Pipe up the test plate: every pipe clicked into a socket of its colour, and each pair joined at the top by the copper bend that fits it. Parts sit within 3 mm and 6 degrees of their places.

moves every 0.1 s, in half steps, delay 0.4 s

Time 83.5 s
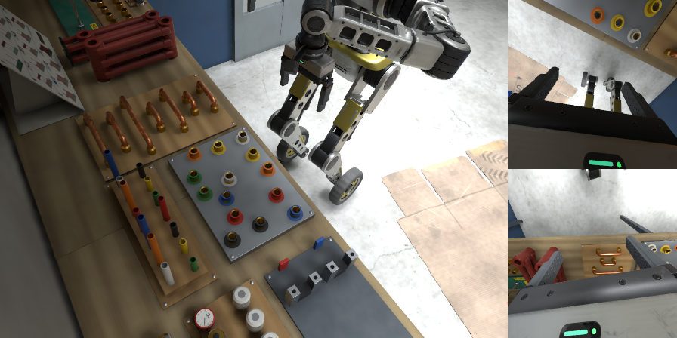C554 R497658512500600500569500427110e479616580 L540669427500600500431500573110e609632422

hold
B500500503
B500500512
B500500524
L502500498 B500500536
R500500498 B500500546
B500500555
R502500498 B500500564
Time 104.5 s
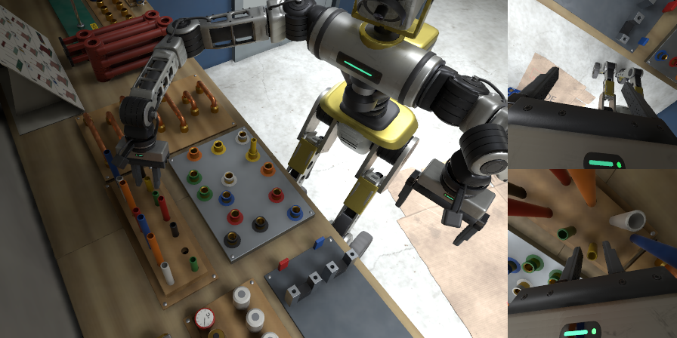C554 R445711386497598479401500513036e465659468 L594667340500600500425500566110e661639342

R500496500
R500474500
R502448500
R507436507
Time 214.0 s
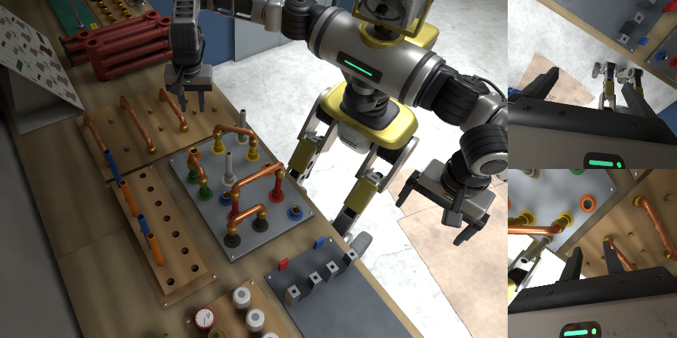C554 R468691437500600500401500488036e470649508 L594667340500600500425500566110e661639342

R454534560500466502500
R459534552502470500500
R468530537502476500500
R480524525500484500500
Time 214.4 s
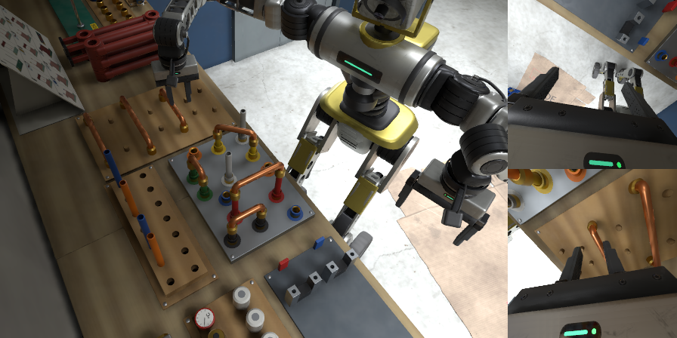C554 R459697449500600500406500465036e475649518 L594667340500600500425500566110e661639342

R492514513
hold
R500500500
hold
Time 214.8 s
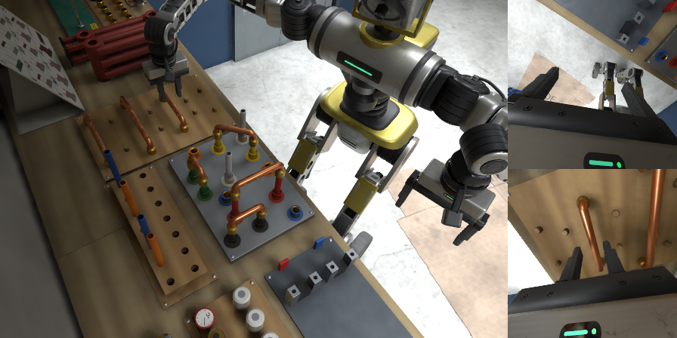C554 R450705460500600500416500446036e480648525 L594667340500600500425500566110e661639342

R500504500
R500524498
R500544498
R500548500
R500538500
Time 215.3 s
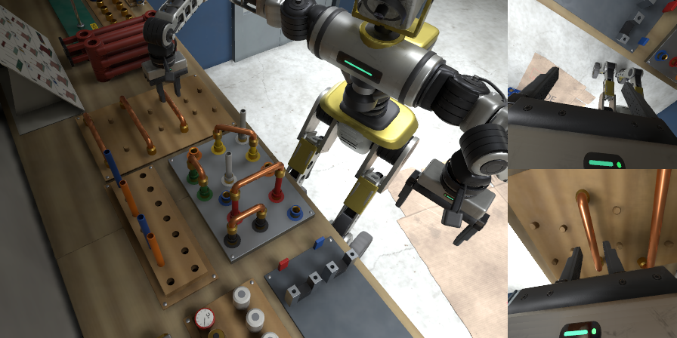C554 R450705460500600500416500446036e481648526 L594667340500600500425500566110e661639342

R500522500
hold
hold
R500498500500500500464
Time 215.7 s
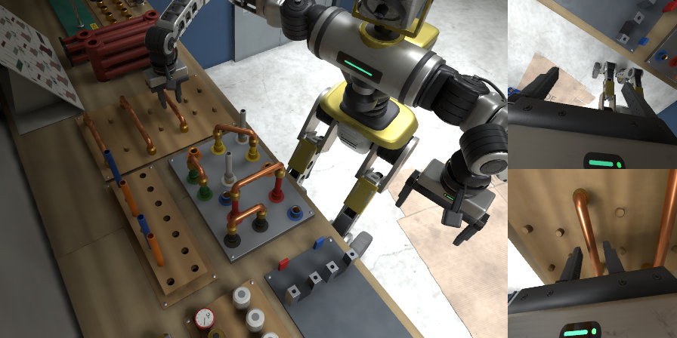C554 R450713460500600500416500446036e480648525 L594667340500600500425500566110e661639342

hold
hold
R500500500
R500496500
